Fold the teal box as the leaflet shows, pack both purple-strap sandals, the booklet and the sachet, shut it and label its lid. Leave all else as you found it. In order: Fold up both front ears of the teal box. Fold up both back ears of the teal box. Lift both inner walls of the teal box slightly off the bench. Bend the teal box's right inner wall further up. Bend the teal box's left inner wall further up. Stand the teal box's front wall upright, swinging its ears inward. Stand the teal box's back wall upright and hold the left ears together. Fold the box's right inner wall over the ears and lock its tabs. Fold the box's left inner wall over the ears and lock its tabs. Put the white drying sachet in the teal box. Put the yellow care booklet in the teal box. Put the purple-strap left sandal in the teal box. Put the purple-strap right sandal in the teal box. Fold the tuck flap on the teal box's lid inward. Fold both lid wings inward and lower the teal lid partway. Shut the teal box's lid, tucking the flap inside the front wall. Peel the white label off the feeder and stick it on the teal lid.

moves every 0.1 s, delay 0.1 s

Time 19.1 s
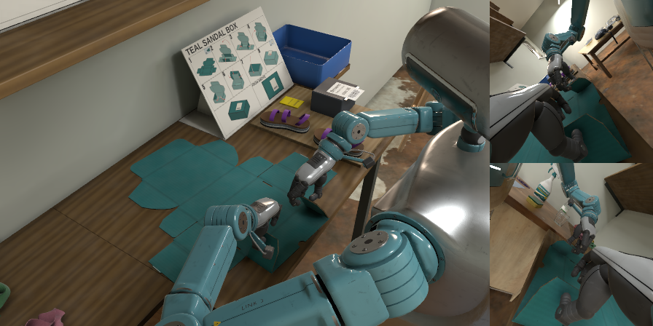C539 R538700455476596483423470444022t516519606i517568607m506544573e634668503 L519700435514596526452530417022t516481606i517432607m506456573e484657334

R495510493495499507500 L507510506508501495500i500504500
R496511494495499507500t501505499i500497499 L506510504508501495500t500495500i500503500m500500499
R498511495494499507500t501504499i501496499m500500499 L504511503507501496500t500495499i500503499m500500499
R499511497494499507500t501505500i501495499 L502511502507501496500t501495499i501504499m500500498
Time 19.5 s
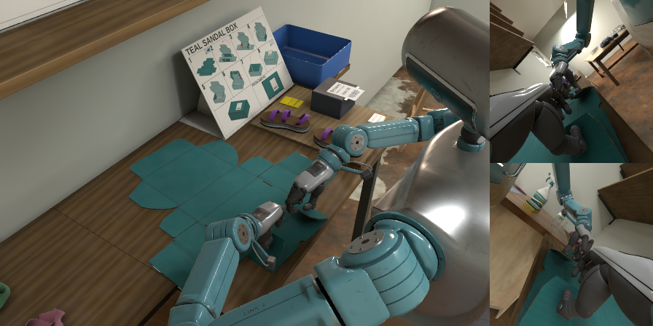C539 R536704452467591475427459445015t516524605i518564606m506544571e637672500 L522704437521591536454542422015t516476606i518436607m506456571e486662333

R500509499495499507500t501504499i501495499m500500499 L501509500507501495500t501495499i501505499e507510495
R500508500496500506500t501505499i501495499m500500499 L500507499507501496500t501495499i501505499e507510494
R500505500497500504500t500506499i500495499 L500505500505500498500t501495499i501505499e505507496
Rt500506499i500495499m500500499 Lt501494499i501505499m500500499e503504498
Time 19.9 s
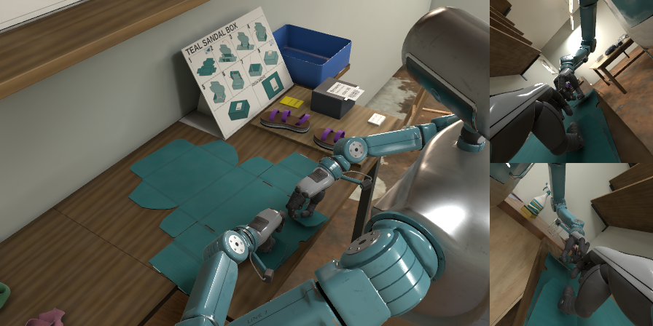C539 R536707452459586469432448448006t517530604i519558605m506544570e640675498 L523707437527586544455552427006t517470605i519441605m506456570e489666331

Rt501506499i501496499m500500499 Lt501494499i501504499
Rt501506499i501497499m500500498 L500500500t501494499i500503499m500500498
Rt500498503i499506503m500500502 Lt499502503i498494503m500500505
hold
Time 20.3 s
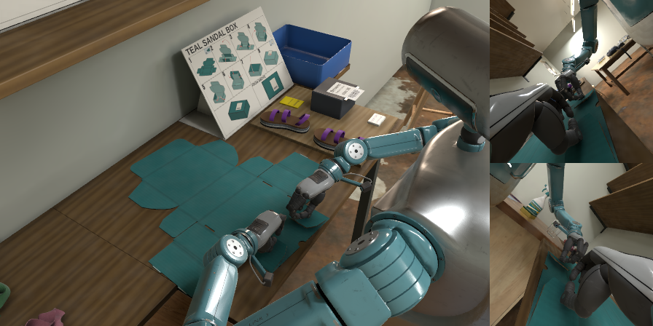C539 R536707452458585468432447448000t518537604i520554604m506543568e640675498 L523707438527585545456552427000t518463604i520446604m506456568e489666330

Rt499495504 Lt499505504
R501497501501501499500t500493502i499505501m500500502 L499497499499500500500t499507502i499495501
R504489505503502497500t499488502i498509500m500500502 L496489495496499502500t500512502i499491500
R508480510505502494500t498482500i498514500m500500502 L492480491493498504500t498518500i498486500
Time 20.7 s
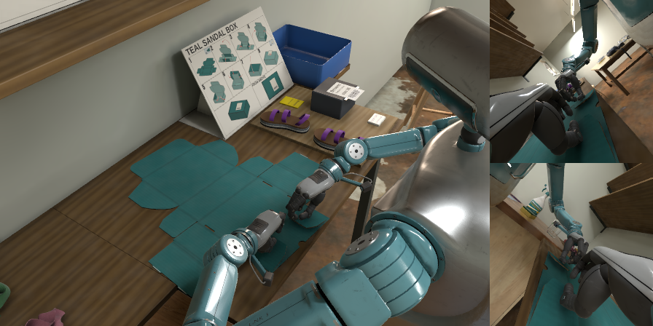C539 R536706452459586469431449448007t517531607i518562608m506543571e640673499 L523706437527586544456551426007t517470607i518438608m506456574e488663330

R513473515507501490500t497480500i498515500m500500502 L486473486490498506500t497520500i498485500
R517470519509501487500t498487499i499510500m500500502 L482470481487499508500t499512499
R518469522510500487500t500498499 L480470479485500509500t500502499
R513474526510500488500t501503499 L476474483487500508500t501497499
